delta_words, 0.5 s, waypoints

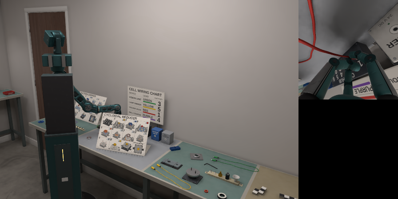R -184 897 2087, 51 78 36, 34 -57 75, 13, tips 0 22 125, 9 5 151, -10 6 151. Base. Camera 1805, 1 28 96, 100 -3 0

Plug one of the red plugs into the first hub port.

R left 2 near 4 tipaway 0 close 13t500500499i499499501m506496502
